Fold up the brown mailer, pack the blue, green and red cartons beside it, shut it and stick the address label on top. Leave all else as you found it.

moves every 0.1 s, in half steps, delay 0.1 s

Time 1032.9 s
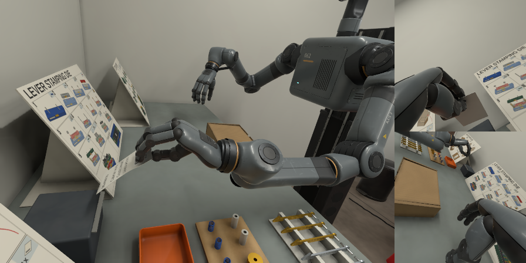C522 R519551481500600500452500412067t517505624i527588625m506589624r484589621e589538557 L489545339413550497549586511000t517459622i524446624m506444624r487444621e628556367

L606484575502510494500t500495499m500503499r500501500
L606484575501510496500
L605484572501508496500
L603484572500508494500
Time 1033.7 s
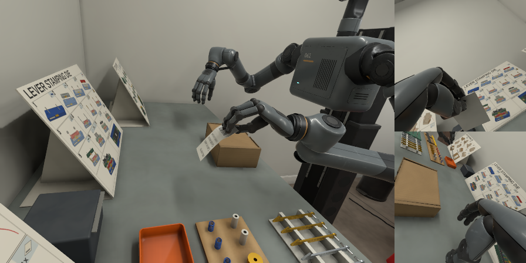C522 R519551481500600500452500412067t517505624i527588625m506589624r484589621e589538557 L529540367418556506557582507000t516459623i524446624m506444624r487444621e669549362

L499500502
hold
B499500500
B492500500
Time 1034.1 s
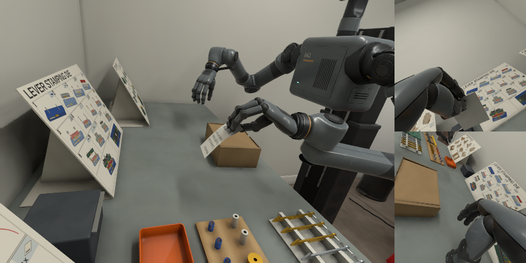C522 R518551481500600500452500412067t517505624i527588625m506589624r484589621e590538557 L530540368418556507557582507000t516459623i524446624m506444624r487444621e669549362

B479500500
B464500499
B452500499
L512494502 B444500499
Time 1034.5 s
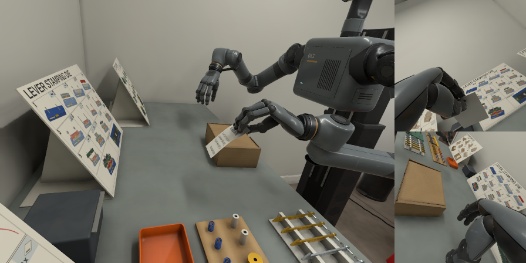C522 R528552483501600500452500412067t517505624i527588625m506589624r484589621e603538560 L540541370418557507557582507000t516459623i524446624m506444624r487444621e682549364

B441500499
B443500499
B449500499
B459500499
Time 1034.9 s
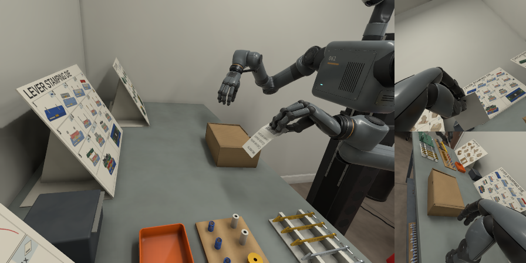C522 R554551488500600500451500413067t517505624i527588625m506589624r484589621e627538565 L565540375418556507557582507000t516459623i524446624m506444624r487444621e706549369

B472500499
B488500500
hold
Lt501495498m500504498r500501500
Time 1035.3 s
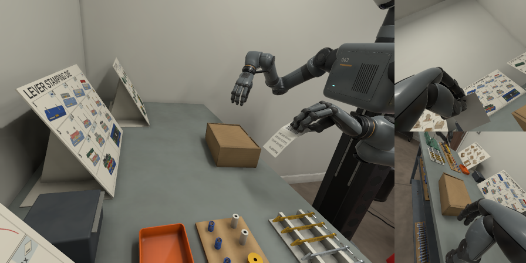C522 R564551490499600500451499413067t517505624i527588625m506589624r484589621e635538566 L575540377417556507556582507000t516459623i524446624m506444624r487444621e713549371

hold
hold
hold
hold
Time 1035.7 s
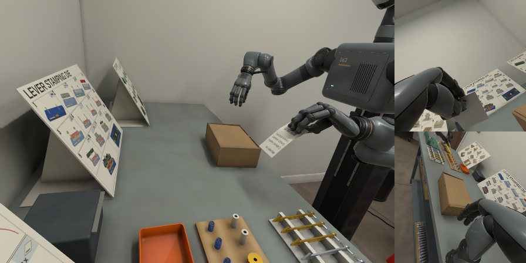C522 R563551490500600500451500413067t517505624i527588625m506589624r484589621e634538566 L574540377418556507557582507000t516459623i524446624m506445624r487445621e713549371

hold
hold
hold
hold
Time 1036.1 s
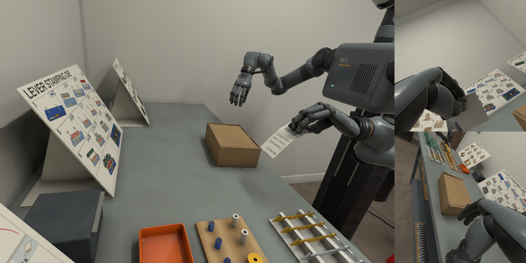C522 R563551490500600500451500413067t517505624i527588625m506589624r484589621e634538566 L574540377418556507557582507000t516459623i524446624m506445624r487445621e713549370

hold
hold
R487502489 L486502527499500502500e485508501
R473502475500502500500 L472506556500500504500e469522514
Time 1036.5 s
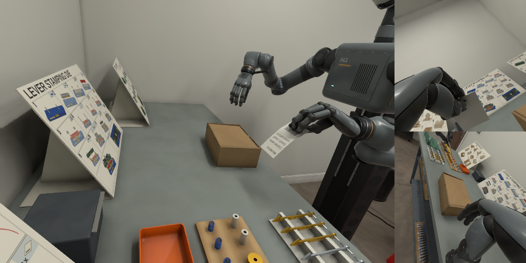C522 R563551490500600500451500413067t517505624i527588625m506589624r484589621e633538565 L574540377418556507557582507000t516459623i524446624m506445624r487445621e712550371

R459504463 L457510584500500506500e452540537
R449506455500504500500 L447512604500500506500e440550563
R446506451 L443512615499498508500e434552582
R447506450499504502500 L445512616499498508500e436548606
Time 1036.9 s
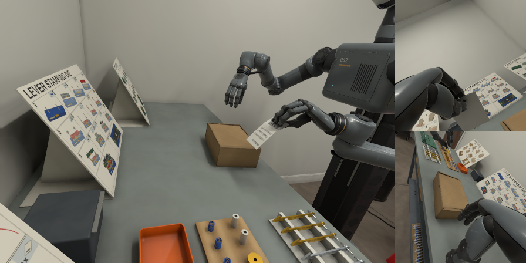C522 R554552481501600500450501414067t517505624i527588625m506589624r484589621e623537557 L564542396415552506553585507000t516459623i524446624m506445624r487445621e699560383

R447506450499504502500 L445512616499500508500e438538607
R448506450 L446510614499502508500e435518559
R459506446500498500500 L454518602500502506500e436500499
R472508440503490499500 L467526581500500504500e447494482
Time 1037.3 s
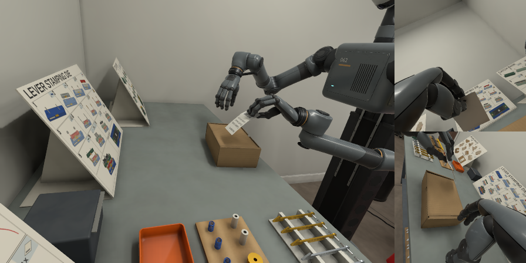C522 R542554471501600500448501415067t517505624i527588625m506589624r484589621e613536547 L552545421412547505547588506000t516459623i524446624m506445624r487445621e686564396

R486510430504482500500 L483532556
R494510427506476500500 L495534536
R495510423507472498500 L505538519500502500500
R495510423507472498500 L510540506
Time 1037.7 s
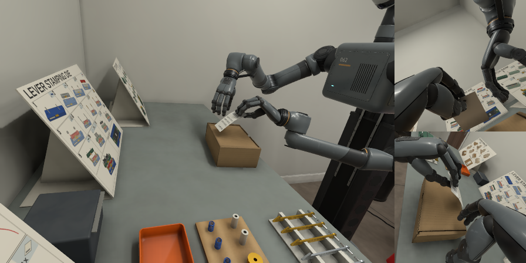C522 R539556456502600505461505408067t517505624i527588625m506589624r484589621e605532535 L549552433411546505546588507000t516459623i524446624m506445624r487445621e681563393

R496514428507476498500 L513538501
R498516439505480498500 L515534501
R501524464503486499500 L514528503
R505530487 L510522502
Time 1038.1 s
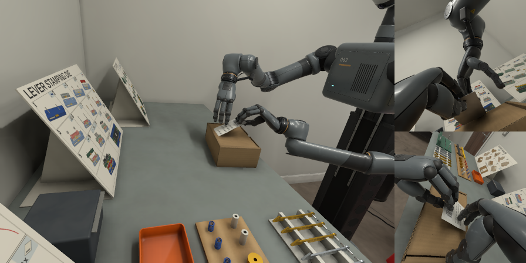C522 R538559442503599510478510403067t517505624i527588625m506589624r484589621e600528523 L552560433411546505547588506000t516459623i524446624m506445624r487445621e682562389

R507530498 L506512502
R506522500
R504512501 L500502500
R502506501
